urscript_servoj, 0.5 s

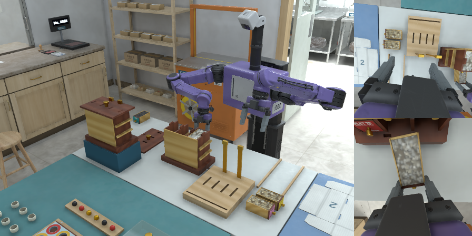R joints 75 51 93 135 -80 -103 96, 375 -108 77, 19 7 -98, 35 -94 0, 56. L joints 133 69 73 112 61 115 -172, 485 312 325, 32 2 -95, 7 -100 0, 94. Torso joints 718. Base. Camera 1580 1065 1009, -59 -68 -44, -74 67 -3
servoj([1.3104, 0.8870, 1.6311, 2.3519, -1.4027, -1.8015, 1.6689]) # right
rq_move(103) # right
servoj([2.3234, 1.2125, 1.2823, 1.9547, 1.0681, 1.9987, -3.0101]) # left
rq_move(1) # left
set_torso([0.718])
set_base([0.000, 0.000, 0.0000])

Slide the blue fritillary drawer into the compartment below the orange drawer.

servoj([1.2883, 0.9674, 1.6418, 2.3409, -1.4239, -1.8052, 1.7479]) # right
rq_move(130) # right
servoj([2.3226, 1.2134, 1.2818, 1.9564, 1.0674, 1.9977, -3.0088]) # left
set_base([0.000, 0.000, -0.0003])
